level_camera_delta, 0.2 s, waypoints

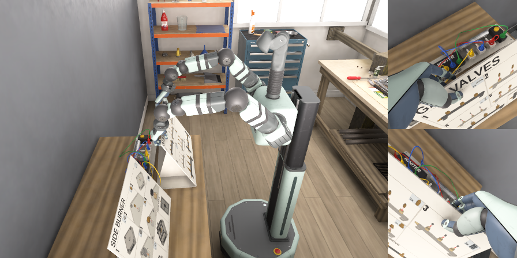R -157 739 1289, 31 93 -19, -95 30 -7, 14, tips 13 33 104, 17 76 107, 7 43 106, -11 56 102. L -140 740 1048, 43 79 44, 87 -50 5, 14, tips 12 -33 103, 17 -75 108, 1 -43 106, -11 -57 102. Base. Camera 1839, 0 55 84, 100 1 0

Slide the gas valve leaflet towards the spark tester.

R500501499500500500487t500508497i500500500m497492495r500501500 L500501500500500500487t502492497i500500500m502508496r500500500 B500500500
